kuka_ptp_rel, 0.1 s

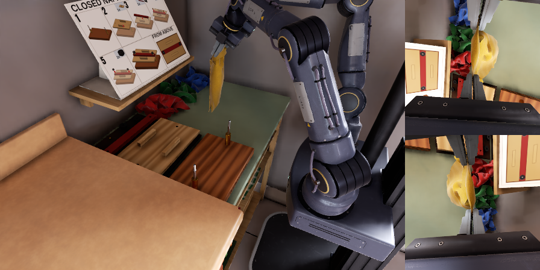R joints 7 15 20 79 -22 61 -80, 558 -219 308, 48 16 -86, 87 0 49, 3. L joints -42 43 2 56 -30 69 -45, 558 -112 308, 48 -14 -87, -88 0 -48, 2. Torso joints 438. Base. Camera 161 797 680, 35 -71 -61, -89 -45 1

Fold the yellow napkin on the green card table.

R: PTP_REL {A1 0.64, A2 0.52, A3 -0.18, A4 -0.30, A5 0.01, A6 -1.24, A7 -0.94}
R: GRIP(5.1)
L: PTP_REL {A1 0.01, A2 1.31, A3 -0.14, A4 -1.57, A5 -0.27, A6 -0.22, A7 -0.14}
L: GRIP(4.9)
